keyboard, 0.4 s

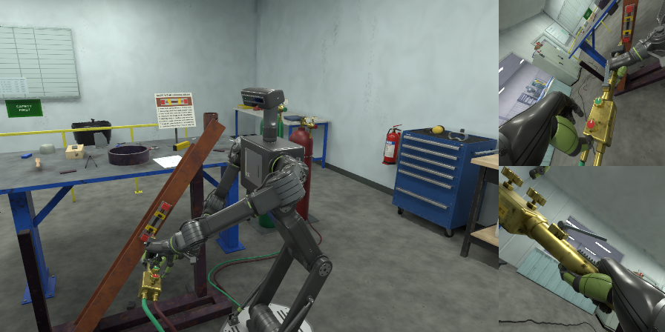R -418 772 1101, -69 58 -43, -52 -81 -25, 0, tips 76 58 100, 20 34 82, 6 28 75, -8 25 73, -19 26 74. L -290 631 904, -33 94 -7, 77 23 -59, 25, tips 15 -19 124, 15 -74 125, 6 -44 74, -10 -41 66, -21 -39 59. Base. Camera 1606, 0 29 96, 100 -1 0

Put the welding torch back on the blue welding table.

L> d2 f2 s8 i12 q12 x1
